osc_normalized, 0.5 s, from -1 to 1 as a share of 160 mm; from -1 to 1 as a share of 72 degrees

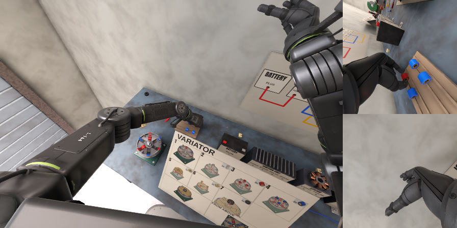R 541 -184 587, 77 61 17, 61 -79 4, 81, tips 13 -10 103, 18 89 104, 3 90 105, -11 90 102, -24 88 86. L 570 -81 33, 42 -15 -89, 35 94 0, 15, tips 12 -20 104, 13 -58 106, 5 -37 62, -8 -33 55, -18 -32 50. Base. Camera 130 7 673, 62 8 -78, 12 -99 0

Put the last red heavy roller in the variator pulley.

[0.000, 0.000, 0.000, 0.000, 0.000, 0.000, -1.00, 0.000, 0.000, 0.000, 0.000, 0.000, 0.000, 0.000, 0.000, 0.000, 0.000, 0.000, 0.000, 0.000, 0.000, 0.000, 0.003, 0.001, -0.004, 0.000, 0.000, 0.000, 0.69, 0.006, -0.013, 0.006, 0.000, 0.023, 0.000, 0.000, 0.000, 0.000, 0.000, 0.000, 0.000, 0.000, 0.000, 0.000, 0.000, 0.000, 0.000]
